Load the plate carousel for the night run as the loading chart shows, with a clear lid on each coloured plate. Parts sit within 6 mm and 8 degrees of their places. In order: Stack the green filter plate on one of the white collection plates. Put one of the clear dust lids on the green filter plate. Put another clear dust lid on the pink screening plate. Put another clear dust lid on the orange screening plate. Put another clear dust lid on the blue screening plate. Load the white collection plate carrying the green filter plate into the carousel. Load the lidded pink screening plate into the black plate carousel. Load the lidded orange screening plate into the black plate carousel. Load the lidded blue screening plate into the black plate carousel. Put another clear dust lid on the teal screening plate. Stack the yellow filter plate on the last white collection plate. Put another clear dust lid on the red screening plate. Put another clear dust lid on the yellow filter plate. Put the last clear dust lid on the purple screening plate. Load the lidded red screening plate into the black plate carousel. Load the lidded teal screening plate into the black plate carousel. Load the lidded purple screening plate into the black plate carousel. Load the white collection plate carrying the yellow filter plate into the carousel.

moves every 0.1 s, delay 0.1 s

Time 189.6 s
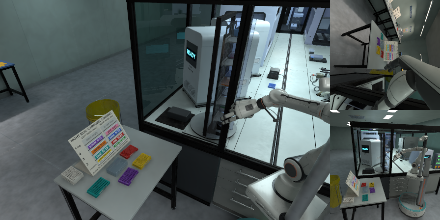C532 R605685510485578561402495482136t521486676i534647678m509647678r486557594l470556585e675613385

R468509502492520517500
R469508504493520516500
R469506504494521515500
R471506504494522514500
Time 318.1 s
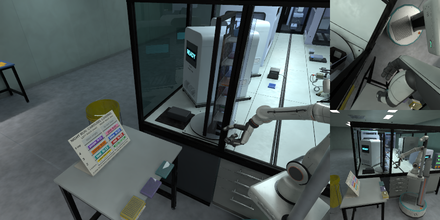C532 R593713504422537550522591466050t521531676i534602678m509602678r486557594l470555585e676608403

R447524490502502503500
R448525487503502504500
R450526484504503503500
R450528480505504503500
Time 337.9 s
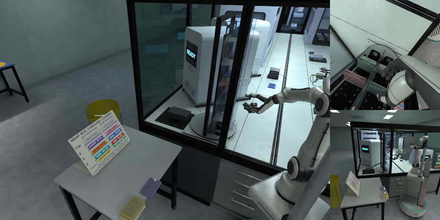C532 R648680558427505568503600495049t521531677i533602678m509602678r486557594l470555585e669607417

R469517454491495494500
R468516453491495494500
R470515453492495496500
R470516452492495497500
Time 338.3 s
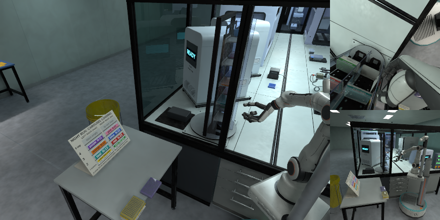C532 R635688538423519561511598483049t521531677i533602678m509602678r486557594l470555585e667608402

R470516453492494497500
R469516455492494498500
R464518458492494499500
R460519463493494499500
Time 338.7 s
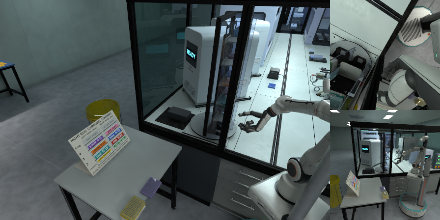C532 R622696517421528554516595474049t521531677i533602678m509602678r486557594l470555585e670610389

R455519470494494499500
R450519476494495500500
R448519481495497500500
R447519483497498500500
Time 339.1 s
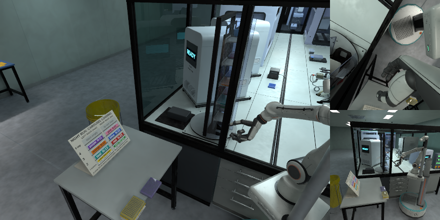C532 R601704504418533547519593467049t521531677i533602678m509602678r486557594l470555585e677610393

R447519482498498501500
R448519481
R449521480500499502500
R451522478501500502500
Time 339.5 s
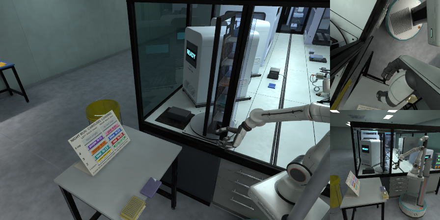C532 R578713497418534546518592466049t521531677i533602678m509602678r486557594l470555585e676607406

R452523475502501503500
R454523473503501503500
R454524470504502503500
R455523469505503503500
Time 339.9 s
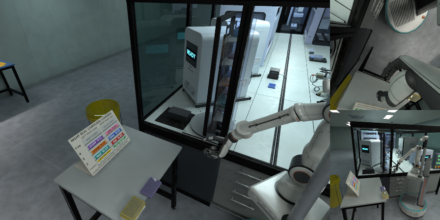C532 R556724486419529551514594469049t521531677i533602678m509602678r486557594l470555585e665607417

R456522467505503503500
R456521466505504503500
R456520465505504502500
R456521463506505501500
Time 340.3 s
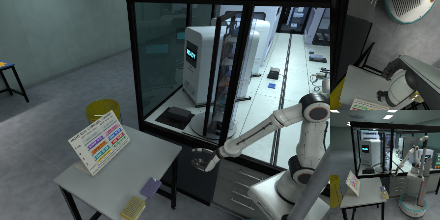C532 R537734473422520560507597477049t521531677i533602678m509602678r486557594l470555585e643610421

R456522463506505501500
R457524462507505501500
R457523463507506501500
R457521463507506501500
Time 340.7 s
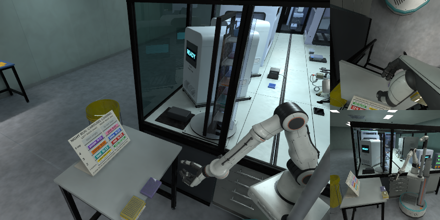C532 R518744457429512569504599487049t521531677i533602678m509602678r486557594l470555585e618622413

R459520465507505502500
R462521467506504502500
R467520472505504501500
R472519477504503501500
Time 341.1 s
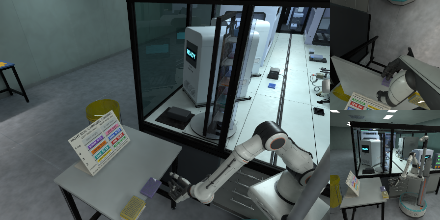C532 R501753443436504577502600496049t521531677i533602678m509602678r486557594l470555585e601639402

R478518485502501501500
R483515493501500501500
R489511498
R493507500
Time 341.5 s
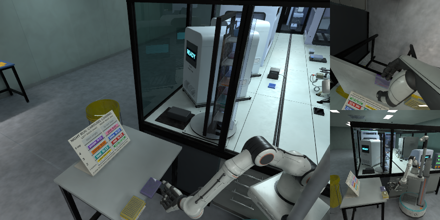C532 R491761438439500579501600500049t521531677i533602678m509602678r486557594l470555585e594650399

hold
R500500500500500500500
hold
hold
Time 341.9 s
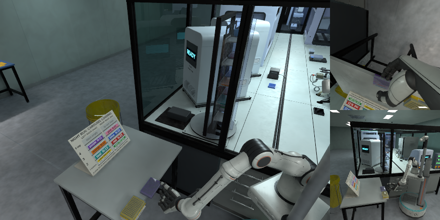C532 R490761438439500579500600500049t521531677i533602678m509602678r486557594l470555585e593651399

hold
hold
hold
R501499501
hold
R501499501
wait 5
R501507501t500507500i500495500m500495500
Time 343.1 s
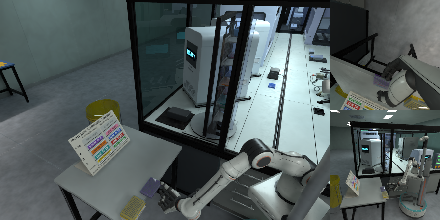C532 R490761438438500579501600500049t521531677i533602678m509602678r486557594l470555585e593651399

R501516502500499500500
R499522504t500506500i500495500m500495500
R496522505i500499500m500499500
R491514507t501508498i500496499m500496499r500501498l500500498
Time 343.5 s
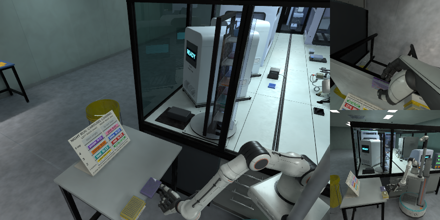C532 R489770440438500579500600501037t521538677i533596678m509597678r486557594l470555585e589657399

R487505509t500501500i500499500m500499500r500501500l501500500
R486500509t500506498i500496499m500496499r500500498l500500498
R487500508499499500500t499497501i500500501m500500501r500500501l500500501
R490499506l500500501
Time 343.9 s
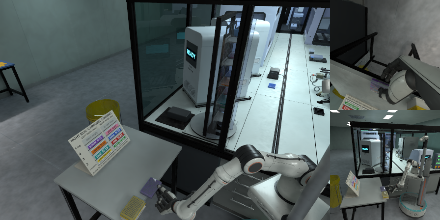C532 R484772443438500578501600500029t522543675i533593677m509594677r486557592l470556583e587662401

R494499504
hold
Rt500499500
R501499500t500503500i500495500m500496500
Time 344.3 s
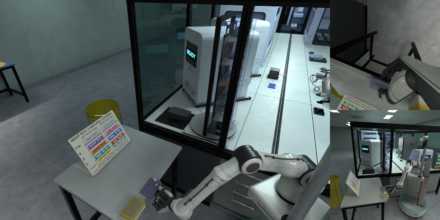C532 R481772444438500578500600500034t521539677i533594679m509595678r486557594l470555585e587663402

Rt500505500i500493500m500494500
Ri500493499
Rt500504500i500493499m500494499
Rt500504500i500494500m500494500
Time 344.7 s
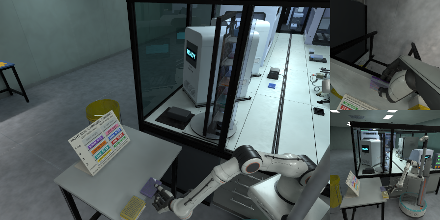C532 R481772445437500578500600500019t521545677i533585678m509587678r486557594l470555585e587663402

Rt500504500m500495500
Rt500504500i500495500m500495500
Rt500501500i500499500m500494500
Ri500498499m500499499
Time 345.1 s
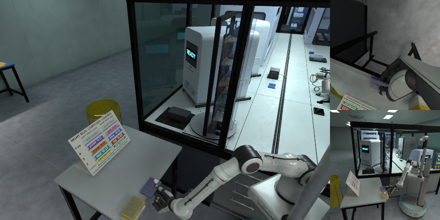C532 R481772444437500578501600500014t521547677i534582679m509582679r486557594l470555585e587663402

Rt501509497i499495498m500498498r500500499l500500499
Rt502519494i499491497m500494496r500500496l501500496
Rt503527491i498487496m499489495l501501496
Rt503527490i497486495m499487494r500500496l501501496
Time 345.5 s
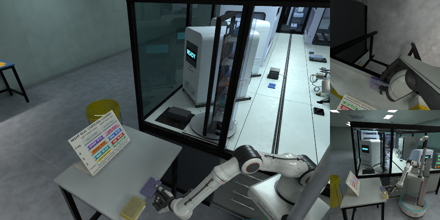C532 R481772444437500578500600500011t522550676i534581678m509582678r486557590l470556581e587663402

Ri497485495r500500496l501501496
Rr500500496
Rt503525491r500501496l500501497
Rr499501496l500501497
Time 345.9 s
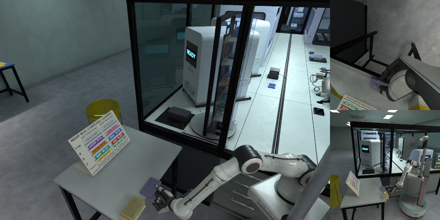C532 R481772444437500578500600500010t522550676i534581679m509582678r486557586l470557577e587663402

R501497500
R503490499r499501496l500501497
R506480499
R512467502500499501500
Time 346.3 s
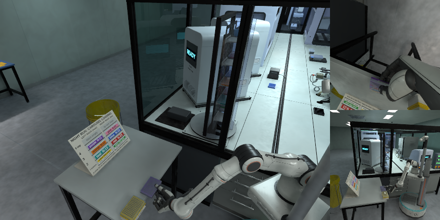C532 R482768444437500578501600500010t521550676i534581678m509582678r486559581l469559574e588659402

R519458506501498501500r500502498l500501499
R526451512501496500500
R531448517501495500500
R535448522500495500500
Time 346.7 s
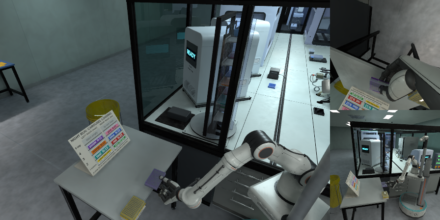C532 R492748448432500573500600501010t521550676i534581678m509582678r486560579l469560572e601638406

R538451524500495500500
R540453526500494500500
R541454526500494500500
R541456526500494500500
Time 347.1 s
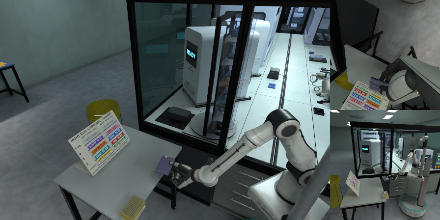C532 R509727459424501565501600499010t522550676i534581678m509582678r486560579l469560572e625618414

R541457525500494500500
R541458526500493500500
R541459527500493501500
R543460529501492501500
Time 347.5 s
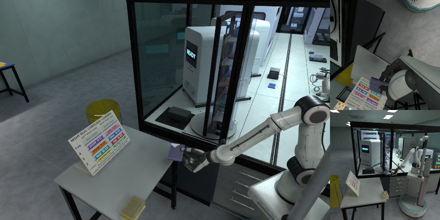C532 R526709469417502555501600499010t521550676i534581678m509582678r486560579l469560572e654608417

R544461530501490501500
R543464530501489501500
R540468528501490500500
R539472527501490500500
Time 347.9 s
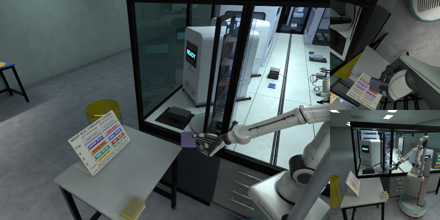C532 R544694481408501540501600500010t521550676i535581678m509582678r486560579l469560572e679607409

R539475526501490500500
R538477525501490500500
R539477524500491501500
R541477522500491501500
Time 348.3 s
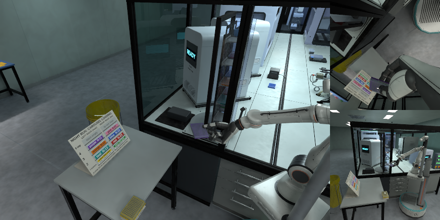C532 R564683491403501522501600499010t521550676i535581678m509582678r486560579l469560572e683610397

R544477521500491501500
R548477519500491501500
R551477518501491501500i496485494m499488495r500501500
R554476516501492501500
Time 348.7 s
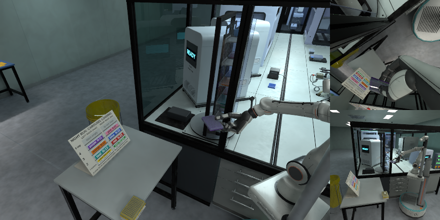C532 R582674497400501510501600499010t521550676i534581678m509582678r486560579l469560572e676610392

R557476514500493502500
R559476512500494502500
R560476512501495502500
R559476512501496502500
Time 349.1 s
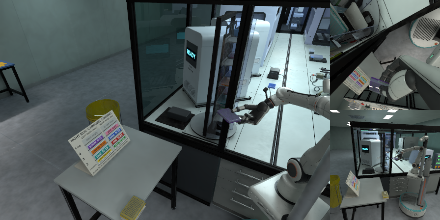C532 R608664502400501501501600499010t521550676i533581678m509582678r486561580l469560572e667609396

R559475512500499501500
R557474515500503501500
R554471518501506501500
R547466524501511500500
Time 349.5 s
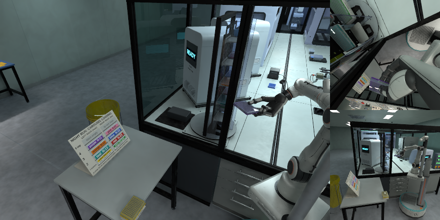C532 R632653509400501505501600499010t521550676i533581678m509582678r486561580l469560572e664607403

R539461529501517500500
R528458532501521501500
R521455535501523502500
R517453537501523501500
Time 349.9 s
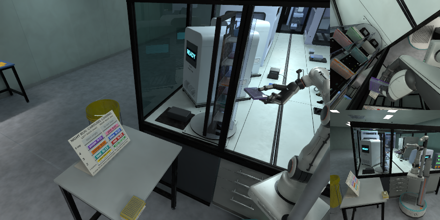C532 R646635524406501533501600500010t521550676i533581678m509582678r486561580l469560572e663607404

R516452538500524501500
R516453538500524501500
R516454539500523501500
R512456541500521501500
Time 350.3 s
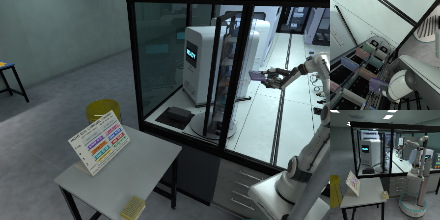C532 R653615542422502562501600499010t521550676i533581678m509582678r486561580l469560572e665607406

R505460542501520500500
R492469538502515500500
R480480531502509501500
R475491523502505501500
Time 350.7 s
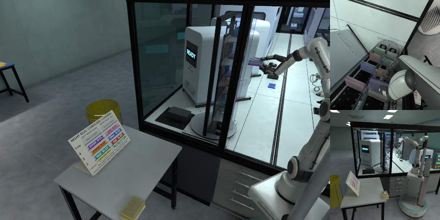C532 R651602559436502577501600499010t521550676i533581678m509582678r486561580l469560572e668607414

R477499515
R484500509
R491500506501501501500
R495499503
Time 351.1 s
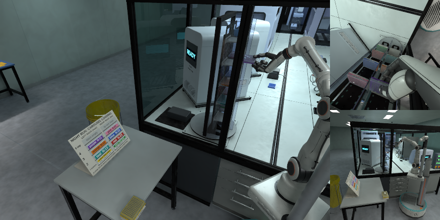C532 R643602564438500578501600500010t521550676i533581678m509582678r486561580l469560572e668607416

hold
R501499499
hold
hold
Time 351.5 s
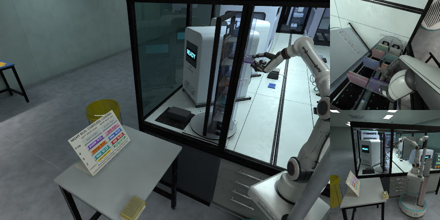C532 R643602565438500578500600500010t521550676i533581678m509582678r486561580l469560572e668607416

hold
R500500499
hold
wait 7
R492501503499500500500
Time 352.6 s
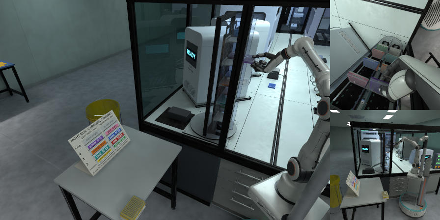C532 R643602565438500578500600500010t521550676i533581678m509582678r486561580l469560572e668607415

R483503507499500499500
R475505512499500498500
R471506514499500498500
R476508512499500498500
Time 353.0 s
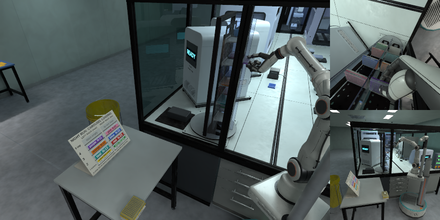C532 R633605570438503578503600498010t521550676i533581678m509582678r486561580l469560572e668607420

R484508507
R492507502
R498506499
R501504499
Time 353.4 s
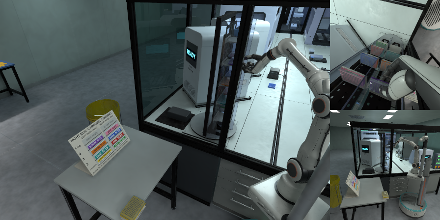C532 R628609572438504578504600498010t522550676i533581678m509581678r486561580l469560572e668607422

R502502500
R502501501
R502500501
hold
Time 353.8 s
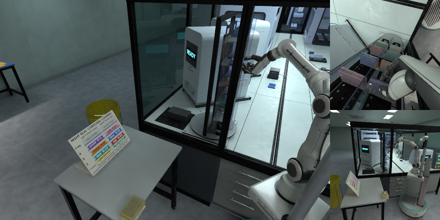C532 R629609572438504578504600498010t522550676i533581678m509581678r486561580l469560572e668607422

Rt502519494i498488496m500492497
Rt501507498i499496499m500497499
R500499499t500499500i500501500m500501500
Rt500499500i500501500
Rt500499500i500502500m500502500
Rt500499500i500502500m500502500
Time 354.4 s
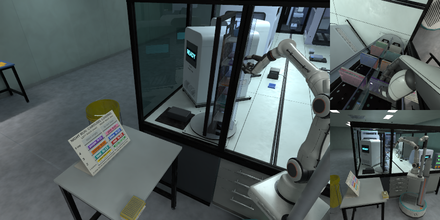C532 R629609572438504578504600498015t522547677i534583679m509583678r486561580l469560572e668607422

Rt500495500i500507500m500507500r500499502l500499502
Rt500488500i500512500m500511500r500498506l500500504
Rt500490500r500498505l500498505
Rt500496500i500505499r500498509l501497508
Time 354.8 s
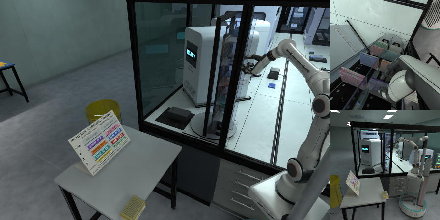C532 R629609572438504578504600498035t522537677i533594679m509593678r486559585l468559576e668607422

Rm500502500
Rr500499507l501498504
Rr500500503l501500502
Rr500500502l501500502
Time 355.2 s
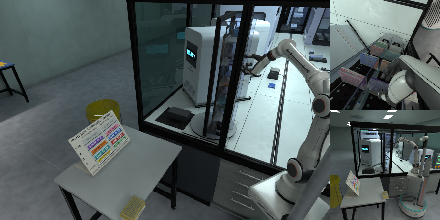C532 R628609572438504578504600498036t522537677i533595678m509595678r486557592l469555583e668607422

R501499499
hold
R502498498
R508498494
R515497490
